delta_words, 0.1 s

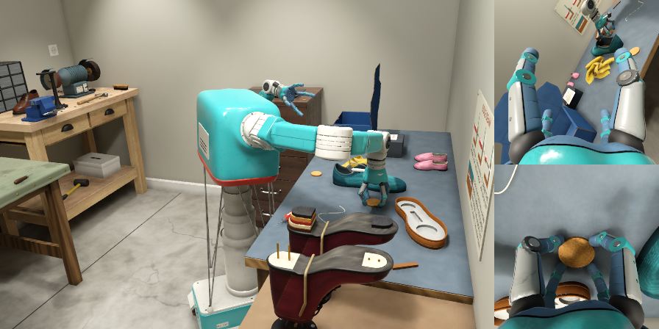R 392 656 1281, -1 100 0, 95 1 32, 53, tips 0 -33 123, 33 0 123, 0 33 123, -33 0 123. L 219 424 1858, 58 16 -80, -81 11 -57, 126, tips 0 73 123, 73 0 123, 0 -73 123, -73 0 123. Base. Camera 668, -2 36 93, 100 6 0

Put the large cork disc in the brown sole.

R right 1 up 3 tipaway 0 close 4t500501500i498500500m500498500r502500500 L right 0 B500500500
